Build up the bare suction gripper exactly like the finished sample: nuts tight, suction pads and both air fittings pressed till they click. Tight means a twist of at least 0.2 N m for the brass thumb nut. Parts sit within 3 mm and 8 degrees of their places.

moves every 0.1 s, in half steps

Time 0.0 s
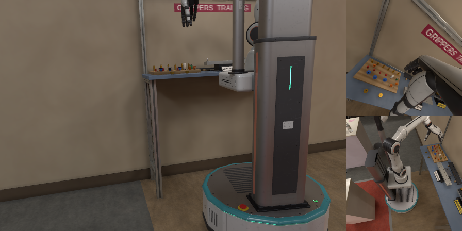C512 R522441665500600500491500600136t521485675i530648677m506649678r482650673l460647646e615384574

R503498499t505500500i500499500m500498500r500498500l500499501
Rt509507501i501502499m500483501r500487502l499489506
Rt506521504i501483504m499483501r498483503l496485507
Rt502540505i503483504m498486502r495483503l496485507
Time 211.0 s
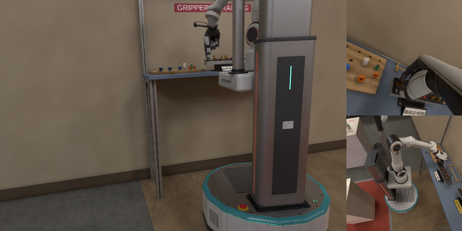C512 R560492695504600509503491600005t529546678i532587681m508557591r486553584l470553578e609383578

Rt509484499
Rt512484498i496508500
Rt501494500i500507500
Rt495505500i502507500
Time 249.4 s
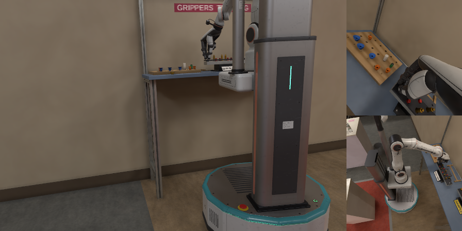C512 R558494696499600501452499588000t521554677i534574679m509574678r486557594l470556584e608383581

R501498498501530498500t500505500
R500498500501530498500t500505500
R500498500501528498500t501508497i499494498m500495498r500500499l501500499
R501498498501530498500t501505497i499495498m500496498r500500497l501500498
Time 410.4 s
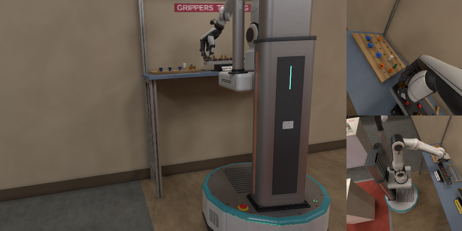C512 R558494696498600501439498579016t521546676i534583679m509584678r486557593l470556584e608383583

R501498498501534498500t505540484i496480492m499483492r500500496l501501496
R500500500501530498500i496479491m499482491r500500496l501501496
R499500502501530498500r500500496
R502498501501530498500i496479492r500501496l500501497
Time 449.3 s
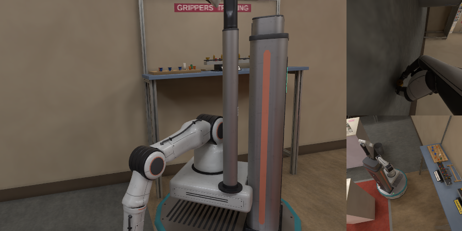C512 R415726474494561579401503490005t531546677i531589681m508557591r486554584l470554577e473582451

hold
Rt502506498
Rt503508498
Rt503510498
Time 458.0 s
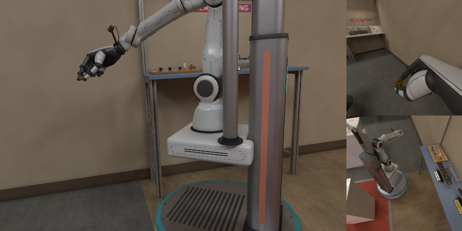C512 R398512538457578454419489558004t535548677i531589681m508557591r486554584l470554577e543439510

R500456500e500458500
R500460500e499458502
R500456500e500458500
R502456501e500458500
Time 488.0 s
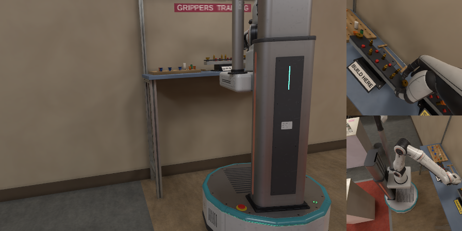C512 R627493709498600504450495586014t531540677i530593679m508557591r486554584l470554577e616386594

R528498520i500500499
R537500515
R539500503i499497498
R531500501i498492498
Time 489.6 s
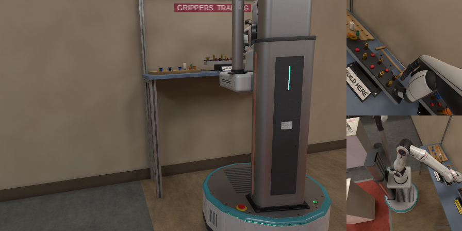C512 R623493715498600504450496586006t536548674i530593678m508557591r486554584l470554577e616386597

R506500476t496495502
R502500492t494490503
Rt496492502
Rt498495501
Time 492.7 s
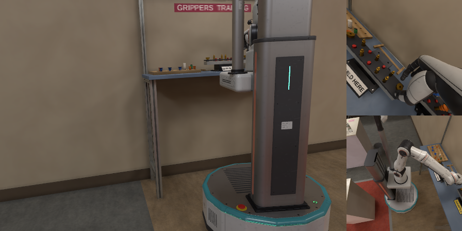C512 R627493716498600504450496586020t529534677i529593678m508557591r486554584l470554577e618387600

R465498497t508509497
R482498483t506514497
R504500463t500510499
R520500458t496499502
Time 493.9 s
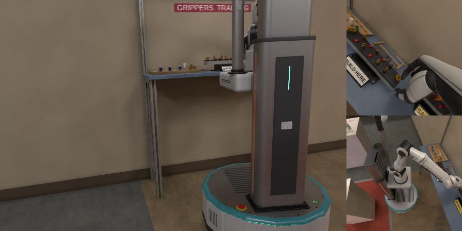C512 R636493713498600504450495586015t531539677i530593677m508557591r486554584l470554577e619387599

R496498532i499486497
R479496539i500495500
R473496529i500505502
R477498506i501509503
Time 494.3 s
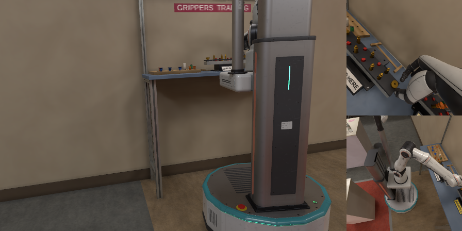C512 R631493720498600503450496586012t530539677i530588677m508557591r486554584l470554577e620388603

R480498487
R476498478t501500500
R468498479t505501500i500501500
R462498491t508503499
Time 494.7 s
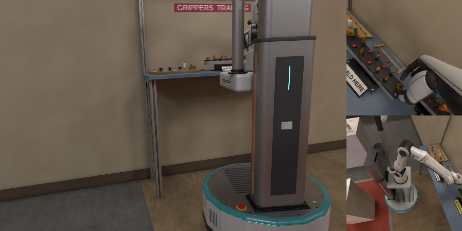C512 R627493716498600504450496586019t529534678i530592678m508557591r486554584l470554577e618387600

R464498499t509508498
R482498483t506512497i500501500
R504500463t500509498
R520500458t496500501
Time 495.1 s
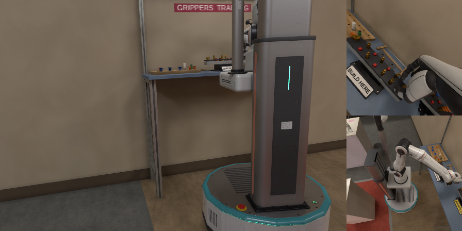C512 R624493712498600504450495586009t536545675i530593678m508557591r486554584l470554577e616386596

R526500468t495495502
R524500490t496494502
R522500510
R526500519t499498500
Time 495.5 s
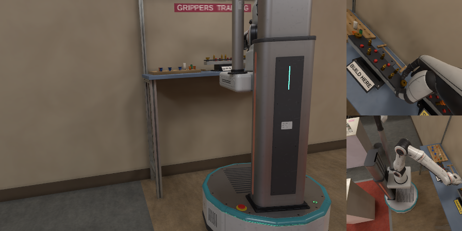C512 R629493711497600504450495586016t531539677i531596679m508557591r486554584l470554577e616386595

R534500518i499498499
R537500506i498493498
R535500498i497489497
R518498512i498485496
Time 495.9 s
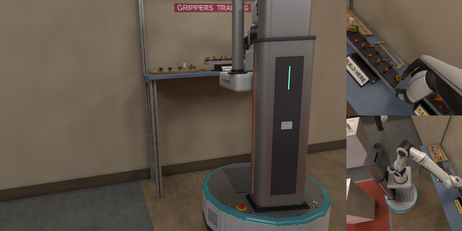C512 R636493713498600504450495586014t531539677i528591677m508557591r486554584l470554577e619387599

R496496532i500486497
R481496540i501499501
R473498529i502507503
R474498506i501510503
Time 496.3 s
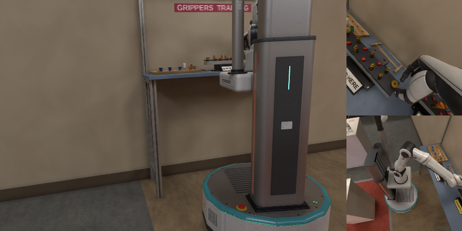C512 R631493720498600503450496586013t531538677i529588678m508557591r486554584l470554577e620388603

R480498487i501507501
R476498478
R468498479t504502500
R464498492t507504499
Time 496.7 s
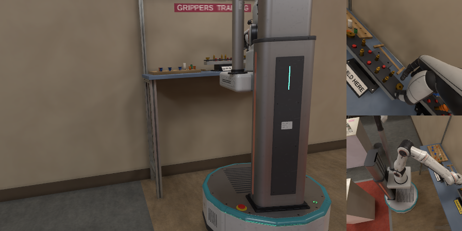C512 R627493716498600504450495586020t529534678i530593678m508557591r486554584l470554577e618387600

R464498499t508509497
R482498483t506514496
R504500463t503513496
R520500458t497500500
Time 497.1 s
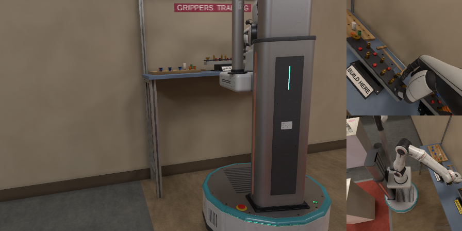C512 R624493712498600504450495586006t536548674i530593678m508557591r486554584l470554577e616386596

R526500468t495494502
R524502490t495491503
R520500509
R526498519
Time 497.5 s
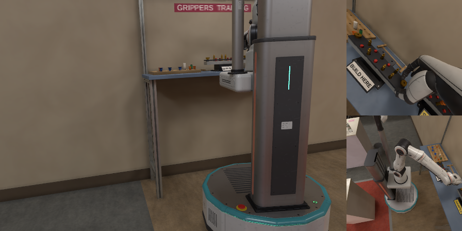C512 R628493711497600504450495586016t531539677i531595678m508557591r486554584l470554577e616386595

R534498518i499499500
R539500507i498494499
R537500499i498490498
R518500512i498486497
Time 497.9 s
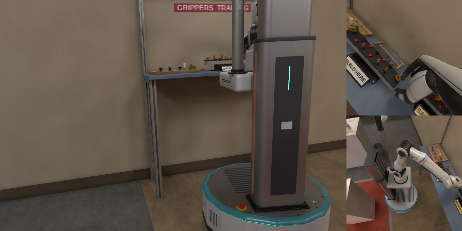C512 R636493713498600504450495586014t531538677i529591678m508557591r486554584l470554577e619387599

R497498530i500487496
R490498527i501499499
Ri501507501
Ri501510503
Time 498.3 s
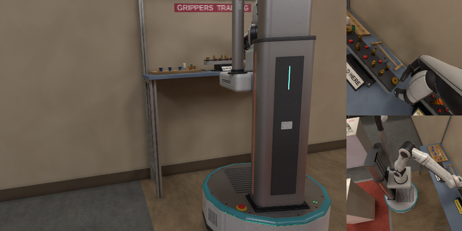C512 R634493717498600504450496586013t531539677i529589676m508557591r486554584l470554577e620388602

hold
R500498500
R490500510
R477500517
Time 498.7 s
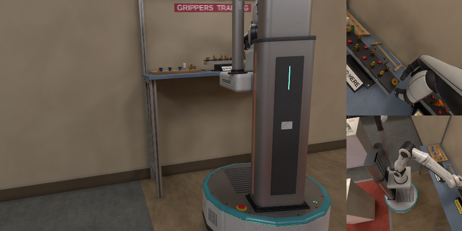C512 R633493719498600504450495586015t531539677i530593678m508557591r486554584l470554577e620388603

R474500506
R479498489
R476498478
R468498479t504502500
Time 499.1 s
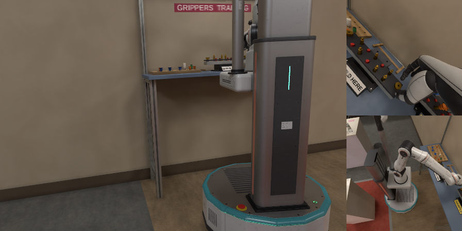C512 R628493717498600504450496586018t528535677i530593678m508557591r486554584l470554577e618387601

R464496492t507505499
R464498499t508509499
R482500483t506514497
R504500463t501511498
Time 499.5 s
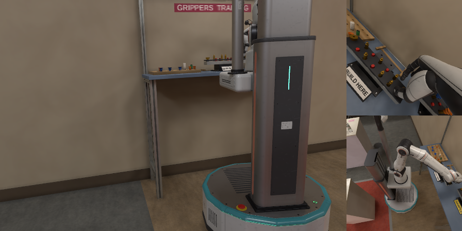C512 R623494714498600504450496586009t536545676i530593678m508557591r486554584l470554577e616386598

R520498458t497499500
R526500468t495493501
R525500491
R521500511t497495501
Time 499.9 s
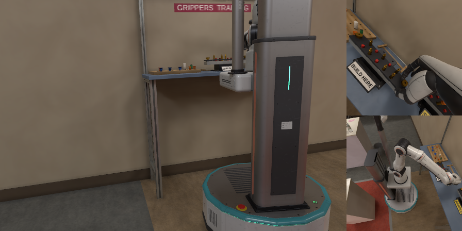C512 R628494710497600505450495586014t532540676i530594678m508557591r486554584l470554577e616386594

R525498518
R534498516
R539498507i499495498
R537502499i498490497
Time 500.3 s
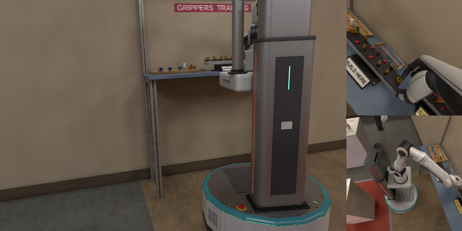C512 R634494713498600504450495586017t530538677i530597678m508557591r486554584l470554577e619387598

R518500512i499486496
R495498531i499487497
R479496539i501499501
R473496529i501507503
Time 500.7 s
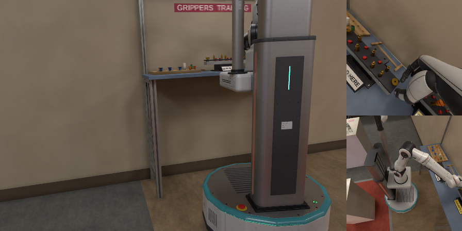C512 R633494719498600503450496586012t530538677i529585676m508557591r486554584l470554577e620388603

R476498507i501509503
R480498487
R476496478t501500500i500503500
R468498479t505501500
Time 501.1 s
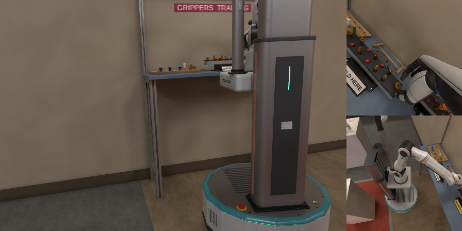C512 R628493717498600504450496586018t527535678i530593678m508557591r486554584l470554577e618387601

R462498491t509504499
R464498499t509509498
R482498483t506513496
R505500462t500509497
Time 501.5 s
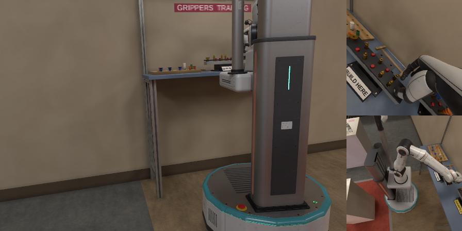C512 R623493714498600504450496586010t537544675i530593678m508557591r486554584l470554577e616386598

R520500458t496499500
R526500468t495494502
R524502490t496493502
R520500509
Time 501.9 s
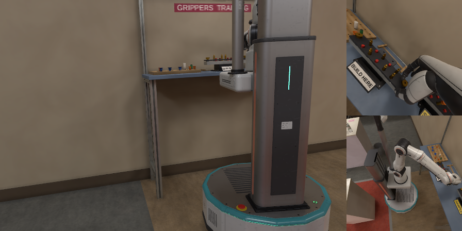C512 R627494710497600505450495586014t532540676i530594678m508557591r486554584l470554577e616386594

R526498519t499498501
R534498518i500498500
R537500506i499493499
R537500499i499489498
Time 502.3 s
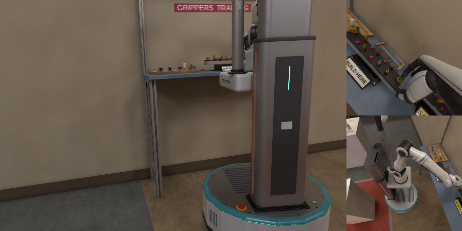C512 R634494713498600504450495586018t531538677i530597679m508557591r486554584l470554577e619387598

R520500513i499485497
R496498532i499485496
R479498539i500499500
R473496529i500507502
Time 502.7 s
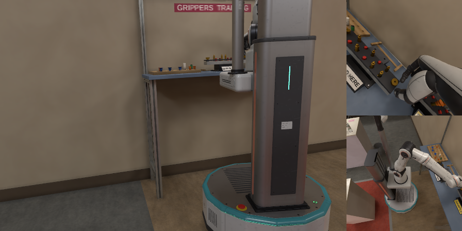C512 R633494719498600503450496586011t531538677i529584676m508557591r486554584l470554577e620388603

R475498505i501510503
R478496486i501507501
R476498478
R467498480t504502499
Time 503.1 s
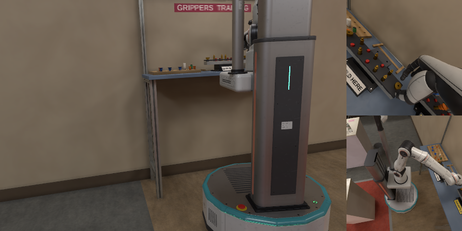C512 R628493717498600504450496586018t528535678i530593678m508557591r486554584l470554577e618387601

R464498492t507504498
R463498496t508509497
R483498484t506514496
R504500463t500510498
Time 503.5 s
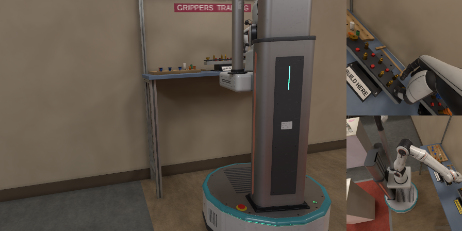C512 R623493714498600504450496586009t536544674i530593678m508557591r486554584l470554577e616386598

R520500458t497499501
R524500468t495494503
R525500491t496493502
R522500510
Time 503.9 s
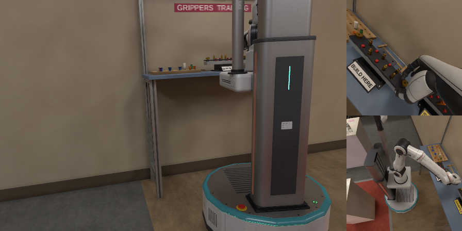C512 R628493710497600505450495586014t531540677i530594678m508557591r486554584l470554577e616386594

R526500519t499498500
R534500518i499498500
R537500506i498494499
R535500498i497490498
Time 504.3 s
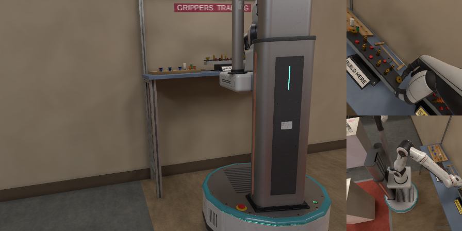C512 R634494713498600504450495586017t531539677i529596679m508557591r486554584l470554577e619387598

R517498511i498486497
R496498532i500487497
R479498539i501501500
R473496529i502507502
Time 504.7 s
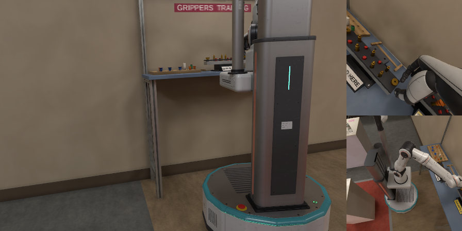C512 R633494719498600503450496586011t531539677i529585676m508557591r486554584l470554577e620388603

R474496506i501509502
R480498487i501505501
R476498478i500503500
R468498479t505501500
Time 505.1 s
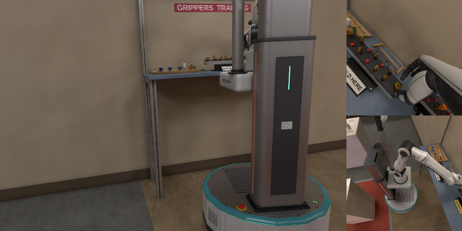C512 R628493717498600504450496586018t527535677i530593678m508557591r486554584l470554577e618387601

R462498491t509503500
R462498498t508508499
R482500483t506513498
R503500465t499508499
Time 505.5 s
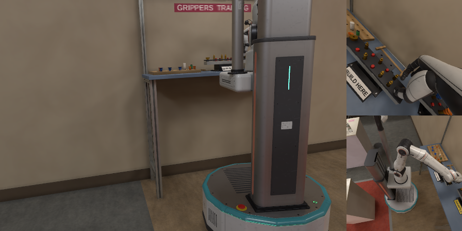C512 R623494714498600504450496586010t536543676i530594678m508557591r486554584l470554577e616386598

R510500469t496499500
Rt495494501
hold
hold
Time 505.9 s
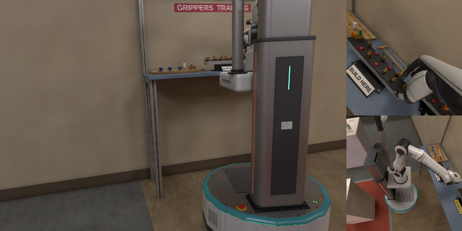C512 R624494712498600504450495586015t531539677i530594678m508557591r486554584l470554577e616386595

R512498486
R523500478
R525500491
R519498510
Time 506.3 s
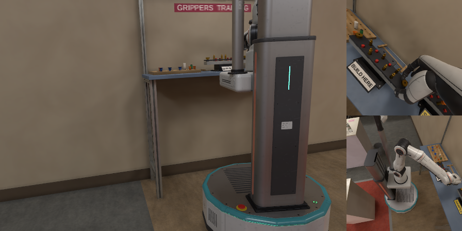C512 R628494710497600504450495586016t531539677i530594678m508557591r486554584l470554577e616386594

R525498518i500499500
R534498518i500497500
R539498507i499493499
R535500498i499488498
